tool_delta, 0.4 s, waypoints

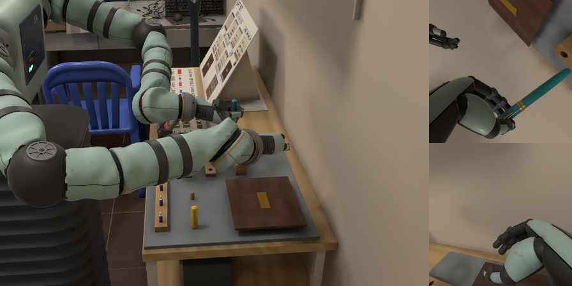R 97 483 861, -8 57 81, 100 1 9, 30, tips 13 18 104, 20 61 106, 6 60 106. L 47 488 1040, 60 19 78, -79 -2 61, 7, tips 12 -26 105, 20 -46 105, 6 -46 105. Base. Camera 661, 0 48 88, 100 0 0

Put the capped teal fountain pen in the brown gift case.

R495497518506495494501t499500500i500500500m500500500 L485604538472559477493t502484495i498507497m499507497 B500500500
